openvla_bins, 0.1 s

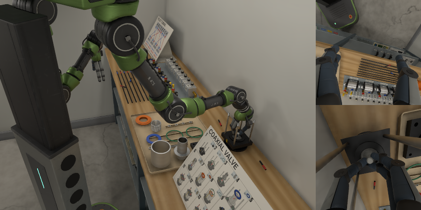R 403 139 1334, -6 84 54, -98 5 -19, 3, tips 0 -10 146, 12 14 147, -12 6 146. L -344 -181 1519, -1 83 55, -46 -49 74, 126, tips 0 75 145, 12 -74 147, -12 -74 147. Base. Camera 1780, 1 -83 -55

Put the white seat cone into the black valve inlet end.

128 127 128 128 128 128 4 128 126 129 128 132 129 128 130 129 128 128 128 128 128 128 255 128 128 128 128 128 128 128 128 128 128 128 128
